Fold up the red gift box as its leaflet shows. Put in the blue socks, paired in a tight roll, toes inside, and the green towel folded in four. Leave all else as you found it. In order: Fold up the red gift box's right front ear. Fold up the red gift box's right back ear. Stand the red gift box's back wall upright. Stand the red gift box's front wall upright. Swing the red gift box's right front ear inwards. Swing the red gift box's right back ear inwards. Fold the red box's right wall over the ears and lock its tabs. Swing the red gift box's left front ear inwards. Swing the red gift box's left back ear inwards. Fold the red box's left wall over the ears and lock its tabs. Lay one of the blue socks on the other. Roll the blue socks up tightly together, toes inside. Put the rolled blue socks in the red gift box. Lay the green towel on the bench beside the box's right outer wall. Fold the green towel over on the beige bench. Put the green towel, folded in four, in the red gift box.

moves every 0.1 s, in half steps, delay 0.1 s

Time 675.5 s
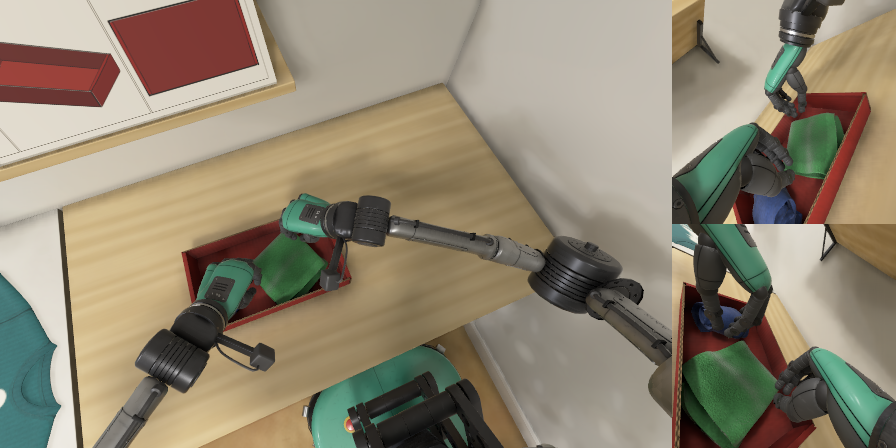C567 R478649305484598507410482539004t514537624i521556625m504556625r488557622l473559609e591621279 L458647279502599515483515403004t515463625i521444625m504444625r488443622l473441609e423583172

hold
R504496498 L499500510497494500500
R507492498502500501500 L498502520497488500500e499502528
R516486500502502504500 L501508533496480502500e499508541
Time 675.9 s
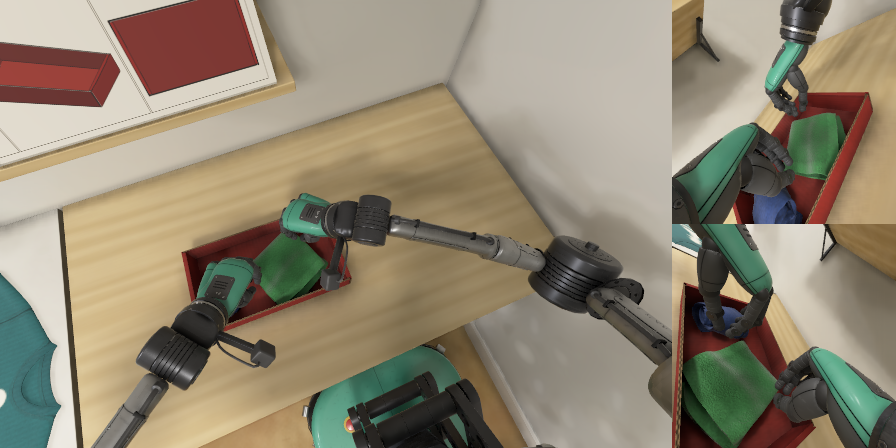C567 R479649305484598507410482539004t514537624i521556625m504556625r488557622l473559609e591621279 L458647281502599514485514402004t515463625i521444625m504444625r488443622l473441609e423583173

R521482500502502504500 L503516542496474502500e501512554
R527478500500504506500 L504526544494470500500
R530474499502504507500 L504532541496468502500
R534474501503504508500 L504536532496470502500
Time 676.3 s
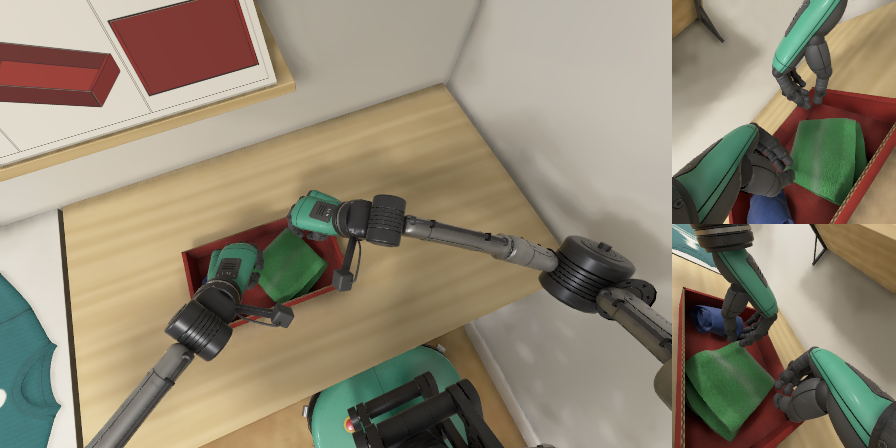C567 R483645305480598509411479541004t514537624i521556625m504556625r488557622l473559609e595621279 L458652288500599510503510401004t515463625i521444625m504444625r488443622l473441609e423585183

R534470498505504507500 L503536524497476500500
R533470499505504507500 L502534513497486500500
R533472499503504505500 L500528506497492500500
R530476499500504506500 L500520500497496500500m500499500
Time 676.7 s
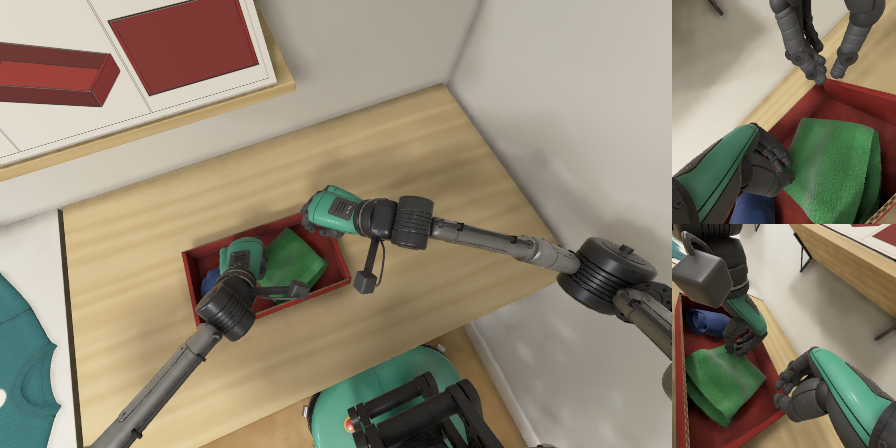C567 R490639305476596513414473542004t514537624i521556625m504556625r488557622l473559609e603622279 L458659293499600508518508402004t515463625i521444625m504444625r488443622l473441609e424590192

R524478500502502504500 L500514500m500499500
R516486500502502504500 Li500499500
R510492501 L499506502500502500500
R506496500 L499504504500508500500m500498501
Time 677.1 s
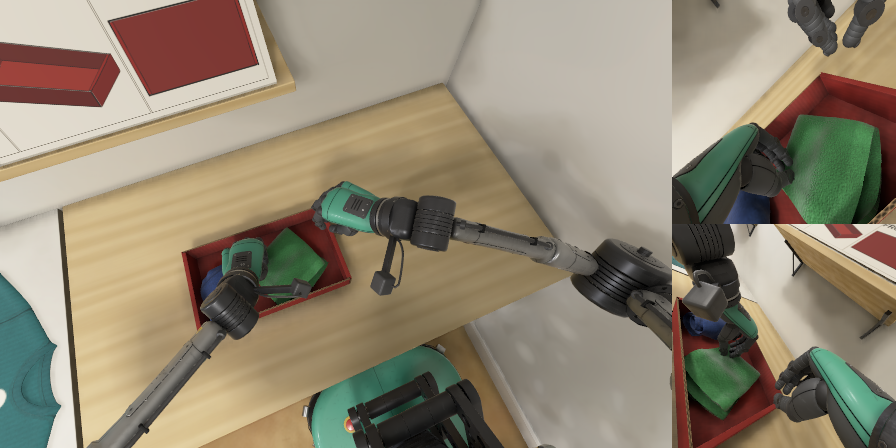C567 R494636305473595514415469543004t514537624i521556625m504556625r488557622l473559609e609621278 L458661293499600507519507402003t514463625i521445625m504445625r488443622l473441609e425591193

L495504509500514500500
L494504513498522499500i501498501
R499500502 L493504517500526500500t501499500
L491504519500530500500t501499499m499498501
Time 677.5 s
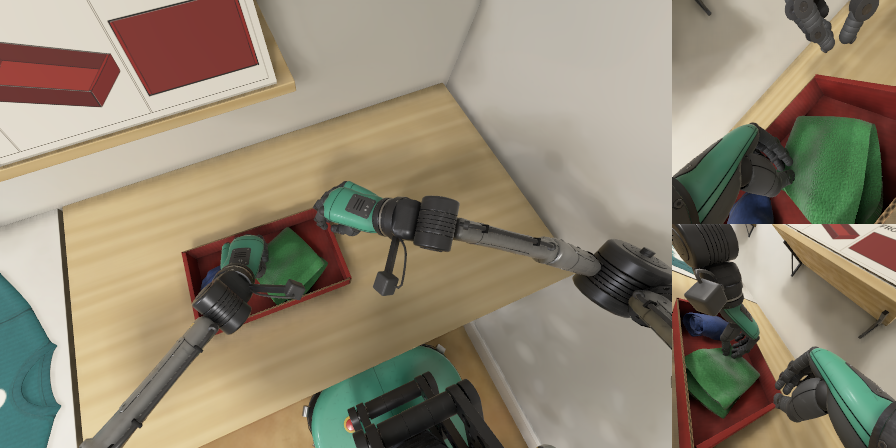C567 R495635305473595514415469544004t514537624i521556625m504556625r488557622l473559609e610621278 L458661295500600506507506400004t515463625i521445625m504444625r488443622l473441609e425591193

L491504519500530500500t501498499
L491504519500528500500
L495504517500524500500i500498501m500499501
L497502513500516500500t499499500
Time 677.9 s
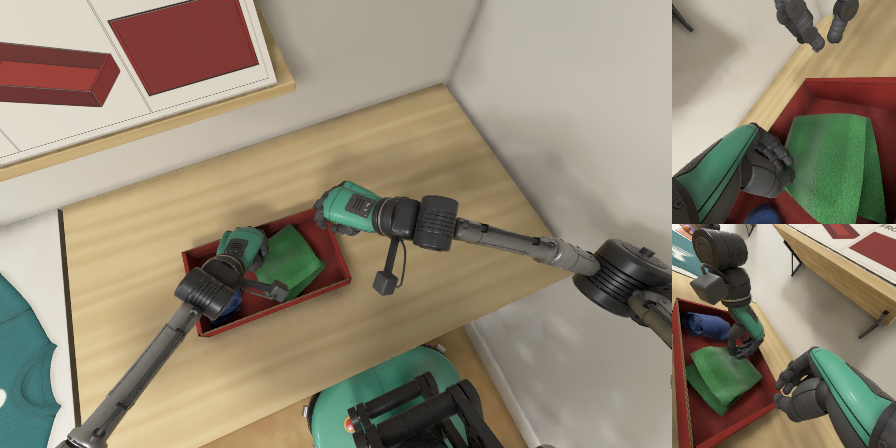C567 R495635305473595514415469543004t514537624i521556625m504556625r488557622l473559609e609621278 L456661298501600506488506401004t516463624i521444625m503443625r488443622l473441609e425589196

L496502507500510500500i500498500
L497496503501506498500
L499488502501506498500t498500500i500498500e497488500
L496472499506506500500
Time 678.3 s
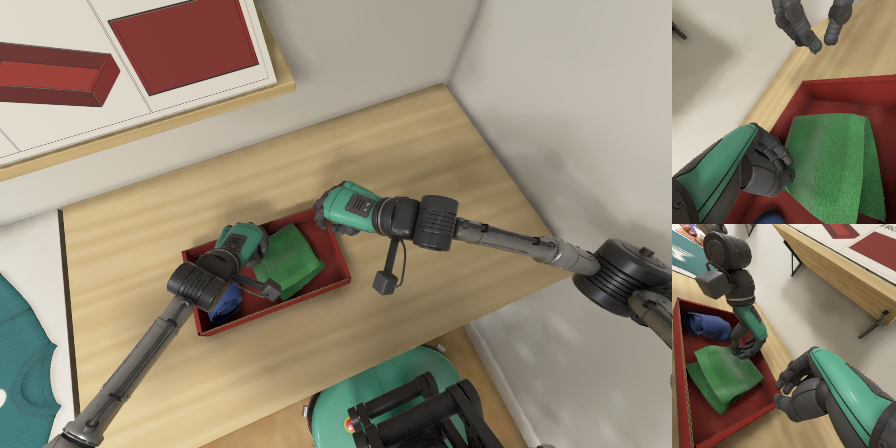C567 R495635305473595514415469544004t514537624i521556625m504556625r488557622l473559609e609621278 L456660300501600506481507402004t516462624i521443625m504443626r488443622l473441609e425588197

L494458498513508498500m500501499
L492452493515514495500i500501500
L490454494515516495500t500501500
L493468496511512496500
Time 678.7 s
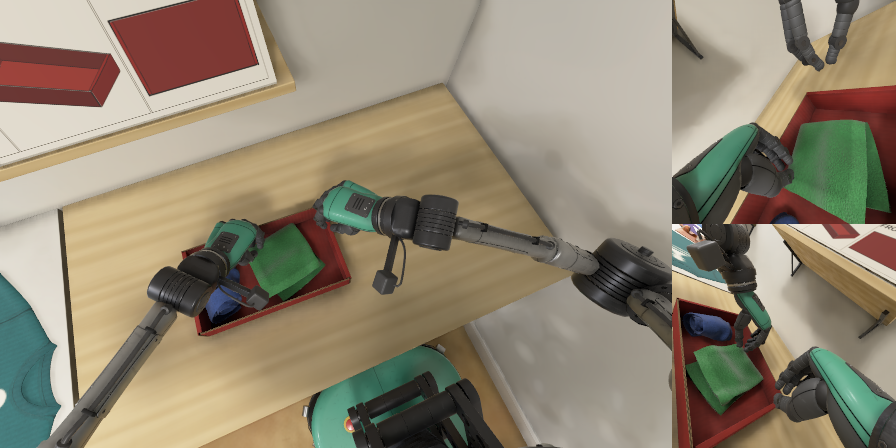C567 R495635305473595514415469543004t514537624i521556625m504556625r488557622l473559609e609622278 L455652299504599514474515405004t514462624i521443626m504443625r488443622l473441609e424585193

hold
hold
hold
L498496499504502498500t501503500i500497500m500497500r500497500l500497500
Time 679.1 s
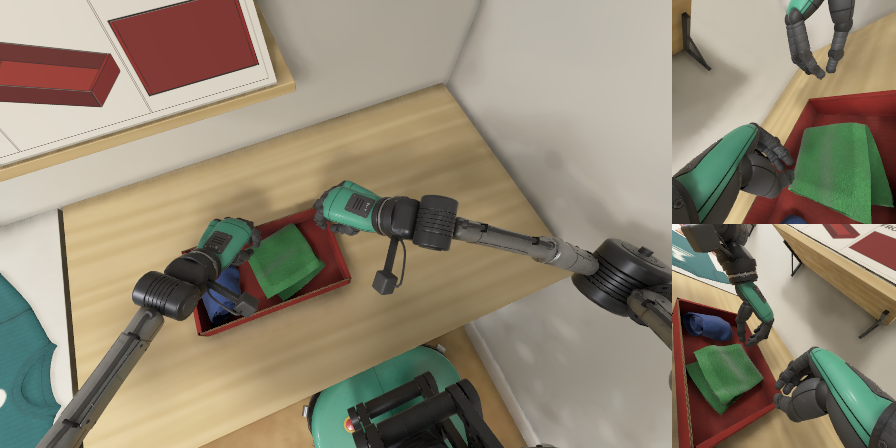C567 R495635305473595514415469544004t514537624i521556625m504556625r488557622l473559609e609622278 L454649299505598517471518406004t514463624i521444625m504444625r488443622l473441609e423584190

L495492496508506497500t501509500i500491500m500491500r500491500l500491500
L492488493512510495500t500514500i500486500m500486500l500490500
L491488495514512493500t500513500i500487500m500487500r500488500l500487500
L490486494514512493500
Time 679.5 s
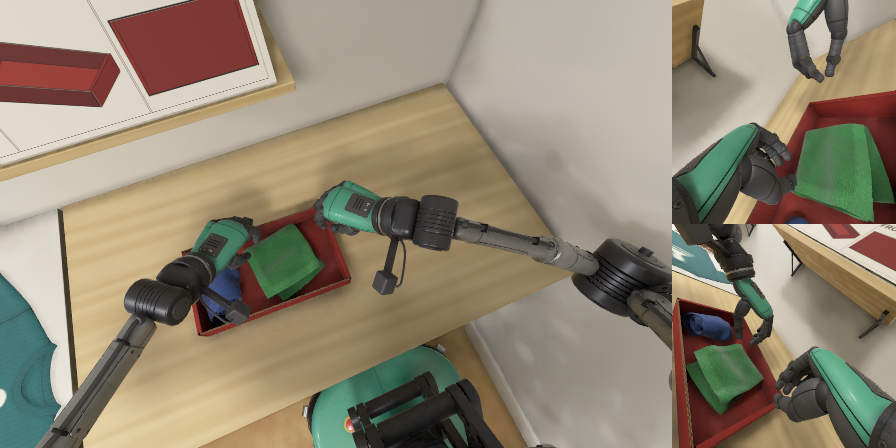C567 R495635305473595514415469543004t514537624i521556625m504556625r488557622l473559609e609622278 L454648299509597523467525409026t515473624i521433625m504433625r488435622l473432610e423584188

L490486494515512492500r500494500
L488488492517512493500
L488488492517514493500
L488488492516516490500
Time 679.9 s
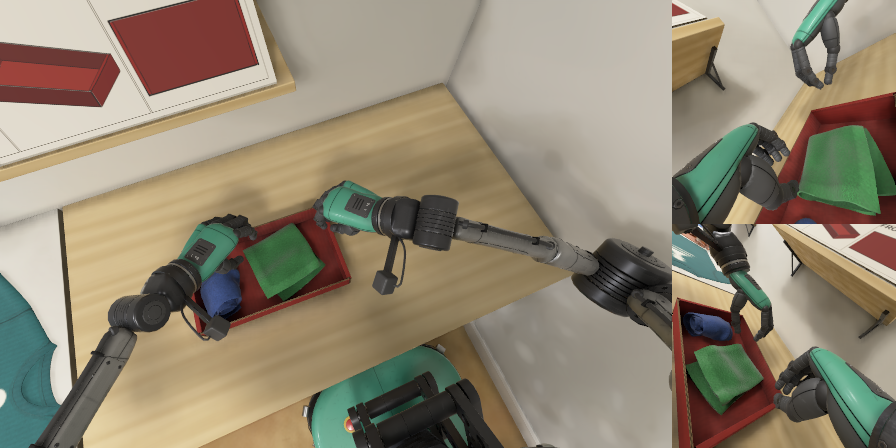C567 R495635305473595514415469544004t514537624i521556625m504556625r488557622l473559609e609622278 L452645298515593533460536416037t515479624i521427625m504427625r487427622l473425610e423586183

L487490494518518489500
L485492492519518487500
L487490491520520486500
L485490490520520486500
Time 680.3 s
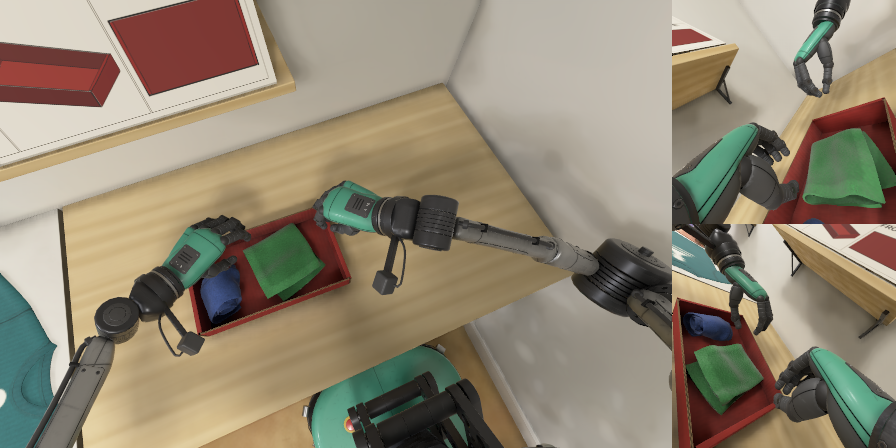C567 R495635305473595514415469544004t514537624i521556625m504556625r488557622l473559609e609622278 L449643296527587541454549426037t515479624i521427625m504427625r487427622l473425610e424592180

L484492491520520486500e511540502
L484496491519520485500e515548508
L484500491519522482500e518552516
L484498491520522480500e520548523
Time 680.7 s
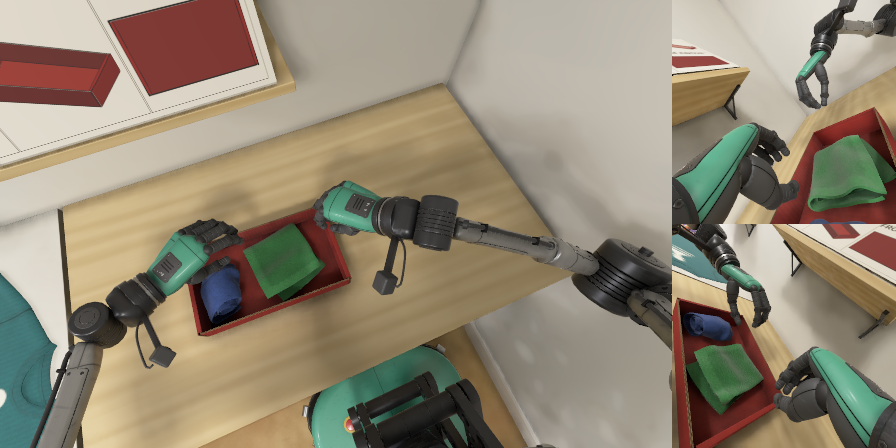C567 R495635305473595514415469544004t514537624i521556625m504556625r488557622l473559609e609622278 L446641294542577548450563441037t515479624i521427625m504427625r487427622l473425610e426599180

L485498492519520482500e522544527
L490500494513516485500e520536526
L494502495509512489500e516528522
L497500497
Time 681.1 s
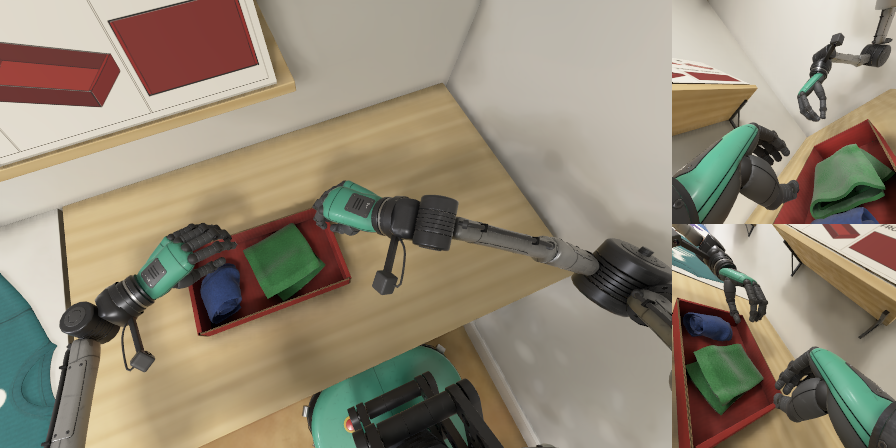C567 R495635305473595514415469544004t514537624i521556625m504556625r488557622l473559609e609622278 L444640293556566550451575456037t515479624i521427625m504427625r487427622l473425610e430608185

hold
hold
hold
R493500496500504500500t501497500i500504500m500504500r500503500l500503500 L496498499
R481500491498506496500t501491500i500510500m500509500r500509500l500507500 L491494498
